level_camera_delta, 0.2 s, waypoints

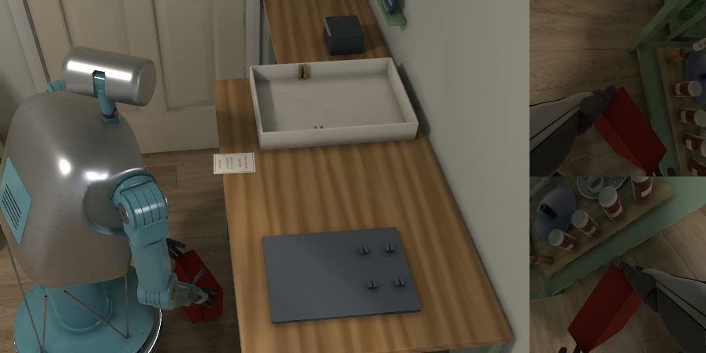R -216 1837 1224, -21 39 90, 48 84 -25, 30, tips 56 104 75, 26 143 96, 4 154 101. L -268 1835 1300, 74 37 -57, 3 -85 -52, 29, tips 55 -104 74, 27 -143 97, 4 -153 102. Base. Camera 2049, 1 73 68, 100 -1 0

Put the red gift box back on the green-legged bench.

R495496509502500501485t500500500i500500500m498484515 L506494493499500498486t500500501i500500500m500518516 B497498485
